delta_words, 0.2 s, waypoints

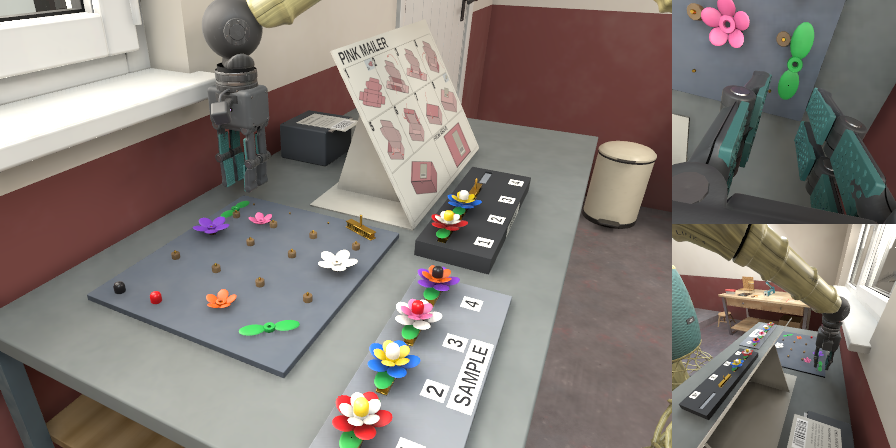R -151 341 802, 0 100 -1, -88 0 47, 33. Base. Camera 404, 0 48 88, 100 -1 0

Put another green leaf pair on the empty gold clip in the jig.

R left 1 down 3 tipaway 0 close 6 B500500500
